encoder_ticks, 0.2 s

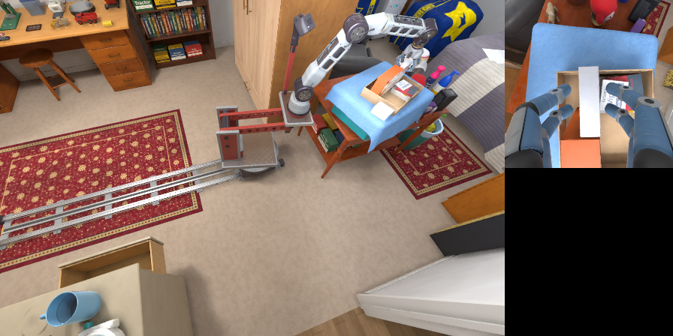R joints 4 19 77 13 70 47, 939 6 1086, 26 19 -94, 59 -81 0, 51, tips 18 -33 146, 18 33 147, -18 33 146, -18 -34 146. Torso joints 253. Base. Camera -145 -1131 1905, 6 49 -87, 100 -8 2
2098,2266,2920,2197,2844,2581,51,18,-33,146,18,33,147,-18,33,146,-18,-34,146,253,0,0,2048

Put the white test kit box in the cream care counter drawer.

2094,2274,2943,2198,2812,2578,42,18,-28,146,18,28,147,-18,28,146,-18,-30,146,253,0,0,2048
